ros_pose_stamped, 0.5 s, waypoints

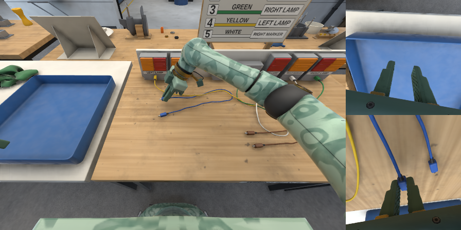R 568 31 52, -7 48 -87, -99 -16 0, 13. L 324 472 127, 15 -3 -99, 19 98 0, 30. Base. Head 0 53. Camera 192 1 427, 60 0 -80, 0 -100 0
right_pose: {position: {x: 0.5684, y: 0.0313, z: 0.0518}, orientation: {x: -0.736, y: 0.628, z: 0.191, w: 0.166}}
right_gripper: {position: 0.0127}
left_pose: {position: {x: 0.3240, y: 0.4720, z: 0.1270}, orientation: {x: 0.097, y: 0.992, z: -0.009, w: 0.076}}
left_gripper: {position: 0.0297}
base: {forward: 0.0000, left: 0.0000, turn_left: 0.000}
head: {pan: -0.001, tilt: 0.931}

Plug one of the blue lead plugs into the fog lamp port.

right_pose: {position: {x: 0.6052, y: -0.1490, z: 0.0854}, orientation: {x: -0.543, y: 0.799, z: 0.144, w: 0.212}}
right_gripper: {position: 0.0000}
left_pose: {position: {x: 0.3240, y: 0.4716, z: 0.1272}, orientation: {x: 0.097, y: 0.992, z: -0.009, w: 0.076}}
